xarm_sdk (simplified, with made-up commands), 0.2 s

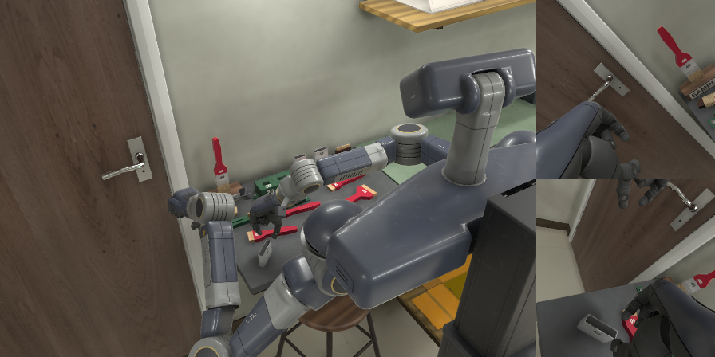R 455 198 86, 0 0 -100, 75 66 0, 16, tips 15 25 124, 15 68 125, 7 43 74, -10 41 66, -21 39 59. L 508 381 180, 33 14 -93, -93 -11 -35, 16, tips 15 -25 124, 15 -69 125, 7 -43 74, -10 -40 66, -21 -39 59. Base. Camera -401 527 959, 74 -30 -60, -42 -90 -7
right.set_servo_cartesian([455.4, 197.5, 85.9, -179.9, -0.3, 131.1])
right.set_gripper_position(140)
right.move_thumb(14.7, 25.0, 124.2)
right.move_index(15.2, 68.2, 125.3)
right.move_middle(6.7, 43.3, 74.3)
right.move_ring(-10.0, 40.7, 65.6)
right.move_little(-21.3, 38.6, 59.2)
left.set_servo_cartesian([508.0, 381.4, 180.3, -159.7, 5.5, -81.5])
left.set_gripper_position(138)
left.move_thumb(14.9, -25.3, 124.2)
left.move_index(15.0, -68.7, 125.0)
left.move_middle(6.6, -43.0, 73.8)
left.move_ring(-9.8, -40.4, 65.9)
left.move_little(-21.3, -38.5, 59.1)
base.move(0.0, 0.0, 0.0)

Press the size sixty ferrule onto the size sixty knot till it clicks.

right.set_servo_cartesian([445.4, 212.0, 72.1, -179.6, 0.2, 132.6])
right.set_gripper_position(137)
right.move_thumb(14.8, 24.7, 124.2)
right.move_index(14.7, 67.8, 125.3)
right.move_middle(6.6, 43.2, 74.3)
right.move_ring(-10.0, 40.7, 65.8)
right.move_little(-20.9, 38.4, 58.7)
left.set_servo_cartesian([508.2, 381.0, 180.3, -159.7, 5.5, -81.5])
left.set_gripper_position(130)
left.move_thumb(14.8, -25.4, 124.2)
left.move_index(14.8, -68.2, 124.9)
left.move_middle(6.5, -43.2, 74.1)
left.move_ring(-9.9, -40.4, 66.1)
left.move_little(-21.0, -38.6, 59.1)
